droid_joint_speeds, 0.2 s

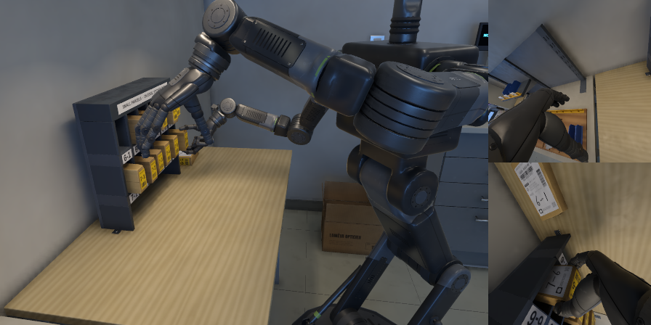R joints -1 36 38 86 62 -65 138, 455 -602 969, 100 8 -1, -1 -2 -100, 73, tips 16 3 124, 24 91 125, 6 91 125, -10 43 56, -22 42 51. L joints 96 27 -74 87 -118 89 -123, 566 93 1203, 0 0 -100, -100 0 0, 96, tips 15 12 123, 21 -106 124, 4 -106 125, -13 -107 122, -28 -104 102. Torso joints 384. Base. Camera 641 686 1412, -30 -87 -40, -94 33 -3

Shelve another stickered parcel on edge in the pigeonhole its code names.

[0.24, 0.08, -0.15, -0.31, -0.01, 0.06, -0.10, 0.39, 0.000, 0.000, 0.000, 0.000, 0.000, 0.000, 0.000, 0.000, 0.000, 0.000, 0.000, 0.000, 0.000, 0.000, 0.000, 0.00, 0.00, 0.00, 0.01, 0.00, 0.00, 0.00, 0.00, 0.000, 0.000, 0.000, 0.000, 0.000, 0.000, 0.000, 0.000, 0.000, 0.000, 0.000, 0.000, 0.000, 0.000, 0.000, 0.000, 0.000, 0.000, 0.00]
